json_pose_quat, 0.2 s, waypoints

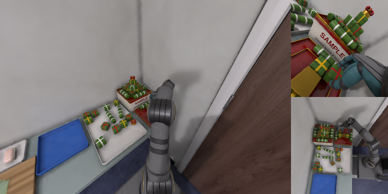R 432 -335 66, 0 1 -100, 100 -1 0, 37, tips 13 14 104, 18 63 105, 3 64 105. Base. Camera 7 102 560, 62 -51 -59, -64 -77 0
{"arm": {"position": [0.432, -0.335, 0.066], "rotation": [0.004, -0.710, -0.704, -0.002], "gripper": 0.037, "thumb": [0.013, 0.014, 0.104], "index": [0.018, 0.063, 0.105], "middle": [0.003, 0.064, 0.105]}, "base": [0.000, 0.000, 0.000]}

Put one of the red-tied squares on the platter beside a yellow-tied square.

{"arm": {"position": [0.432, -0.333, 0.045], "rotation": [0.006, -0.711, -0.703, -0.001], "gripper": 0.022, "thumb": [0.014, 0.030, 0.101], "index": [0.017, 0.051, 0.103], "middle": [0.003, 0.059, 0.104]}}
